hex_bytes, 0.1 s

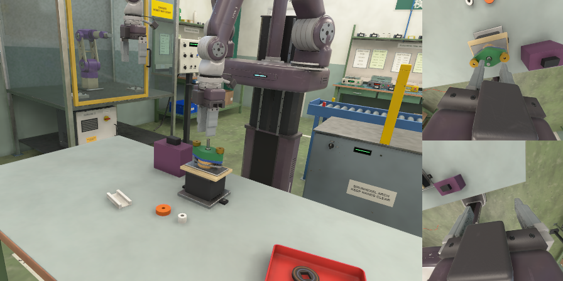R -290 68 1116, -1 100 1, -77 -1 63, 94. L 3 229 786, 0 100 0, -54 0 84, 36. Base. Camera 438, 2 31 95, 100 -7 0

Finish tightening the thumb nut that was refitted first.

80080080080080080000080C84280E8187FF5889D6800800800
